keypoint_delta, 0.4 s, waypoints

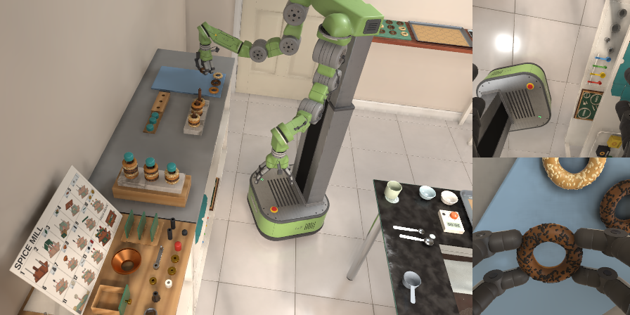R -96 1257 1990, -1 100 0, 55 1 -84, 40, tips 18 -30 131, 18 26 130, -18 25 130, -18 -28 130. L 247 1248 1167, 0 100 0, -100 0 -2, 126, tips 18 74 147, 18 -74 147, -18 -74 147, -18 74 147. Base. Camera 1311, 5 70 72, 100 -7 0

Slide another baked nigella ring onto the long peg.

R494439365501501482500501517t500503499i500492498m500493497r500509497 L500500499500501500500501500 B500500500
